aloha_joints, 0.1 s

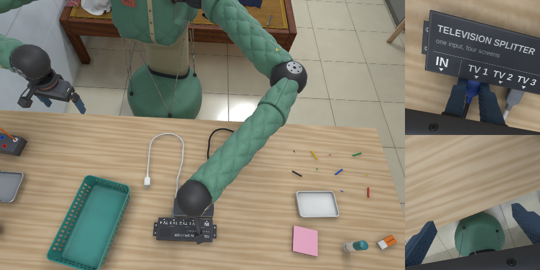R joints 95 38 -82 112 98 -99 75, 689 -81 125, 0 0 -100, 0 -100 0, 110. L joints 90 48 -87 78 89 -93 -140, 921 407 16, 0 0 -100, 17 -98 -1, 19. Torso joints 461. Camera 1077 433 869, -46 -6 -89, -20 98 4
[1.567, 0.838, -1.517, 1.358, 1.548, -1.616, -2.448, 0.17, 1.661, 0.667, -1.424, 1.960, 1.706, -1.729, 1.308, 1.00, 0.461]

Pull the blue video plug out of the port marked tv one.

[1.566, 0.843, -1.516, 1.369, 1.548, -1.616, -2.443, 0.00, 1.661, 0.667, -1.424, 1.960, 1.706, -1.729, 1.309, 1.00, 0.461]
